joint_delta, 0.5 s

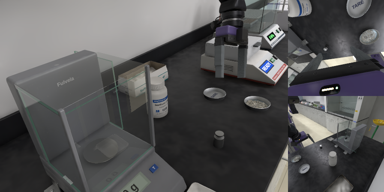R joints 48 95 -86 123 -64 73 85, 652 160 168, -23 37 -90, -24 -92 -32, 110. Torso joints 388. Camera 413 818 486, 60 -62 -50, -75 -66 -8

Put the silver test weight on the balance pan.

R540446419518524361140500 T495
